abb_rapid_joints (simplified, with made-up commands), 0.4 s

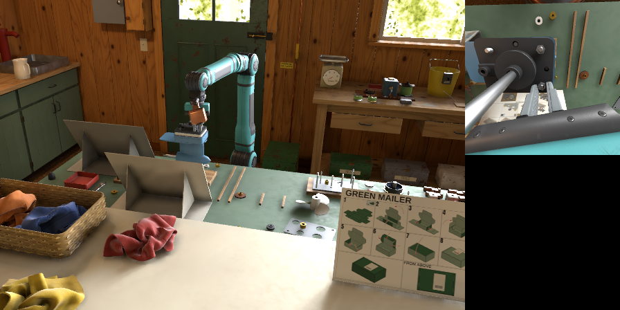R joints 12 -4 96 0 87 -24, 609 -120 283, 0 0 -100, -21 98 0, 17. Base. Camera 2325 427 967, -89 -20 -41, -22 97 2
MoveAbsJ [12.5,-3.5,95.8,0.2,87.5,-24.4], v10, fine, tool0;
g_MoveTo 17.1;
Set_base [0.0,0.0,0.0];

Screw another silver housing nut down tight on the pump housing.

MoveAbsJ [12.2,-3.8,96.1,0.1,87.5,-79.6], v10, fine, tool0;
Set_base [0.0,0.1,0.0];
